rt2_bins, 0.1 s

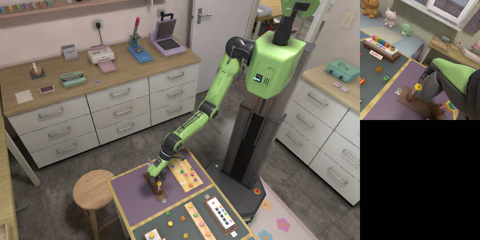R 624 -193 883, 5 16 -98, 95 -31 0, 11, tips 15 28 125, 16 65 126, 7 44 68, -10 41 60. Base. Camera 1085 235 1925, -58 -42 -70, -62 79 5

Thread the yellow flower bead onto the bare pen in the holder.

0 128 128 128 128 128 128 213 128 127 128 128 129 128 128 128 128 128 128 128 128 128 128
